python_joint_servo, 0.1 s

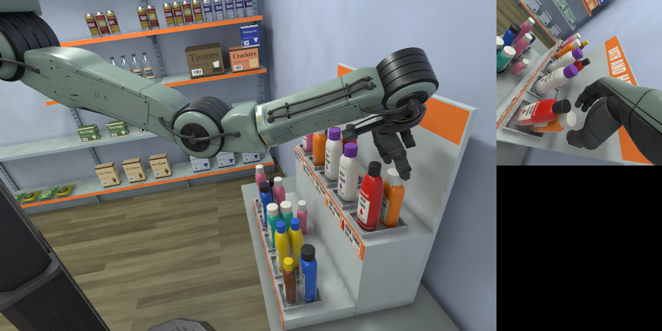R joints 62 59 50 39 -91 -97, 548 -607 416, 21 -30 -93, 82 57 0, 55, tips 19 19 148, 30 93 150, 8 93 150, -13 48 80. Torso joints 840. Base. Camera -33 -722 748, 60 62 -50, 66 -74 -12
arm.servo_j([1.085, 1.023, 0.865, 0.687, -1.591, -1.700])
arm.gripper.move(0.055)
arm.move_thumb(0.019, 0.019, 0.148)
arm.move_index(0.030, 0.093, 0.150)
arm.move_middle(0.008, 0.093, 0.150)
arm.move_ring(-0.013, 0.048, 0.080)
torso.move(0.840)
base.move(0.000, 0.000, 0.000)

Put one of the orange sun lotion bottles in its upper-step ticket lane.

arm.servo_j([1.084, 1.015, 0.834, 0.686, -1.560, -1.723])
arm.gripper.move(0.041)
arm.move_thumb(0.019, 0.028, 0.148)
arm.move_index(0.030, 0.085, 0.150)
arm.move_middle(0.008, 0.085, 0.150)
base.move(0.000, 0.000, -0.001)
